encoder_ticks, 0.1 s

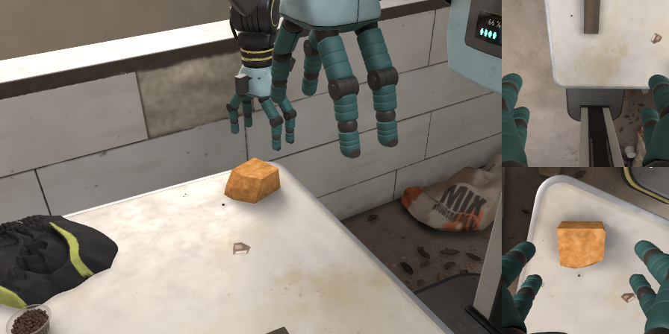R joints 53 81 -62 128 80 -86 -66, 368 -306 123, 1 0 -100, -37 93 0, 91, tips 19 -53 131, 19 53 132, -19 54 131, -19 -53 131. L joints 108 27 -85 89 -74 103 -25, 464 77 336, 0 0 -100, 0 -100 0, 112, tips 19 66 131, 19 -66 131, -19 -66 131, -19 66 131. Torso joints 530. Camera 680 424 516, -31 -80 -51, -92 40 -6
2652,2971,1341,3503,2956,1071,1295,91,19,-53,131,19,53,132,-19,54,131,-19,-53,131,3276,2350,1084,3062,1209,3223,1766,112,19,66,131,19,-66,131,-19,-66,131,-19,66,131,530

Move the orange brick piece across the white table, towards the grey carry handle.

2668,2998,1363,3535,2997,1046,1301,91,19,-53,131,19,54,131,-19,54,131,-19,-53,131,3276,2350,1084,3062,1208,3223,1766,112,19,66,131,19,-66,131,-19,-66,131,-19,66,131,530
